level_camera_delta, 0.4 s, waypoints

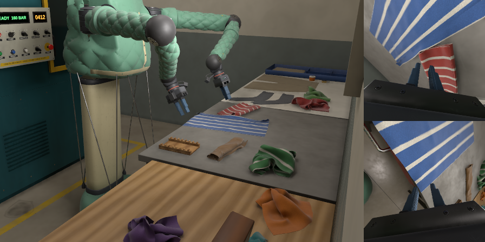R 24 531 1719, 45 83 -33, 66 -56 -50, 31. L 263 486 1859, 41 89 -21, -27 34 90, 22. Base. Camera 1393, 1 32 95, 100 -2 0

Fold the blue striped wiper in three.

R500503499499498499500 L493502501502509493500 B500500500
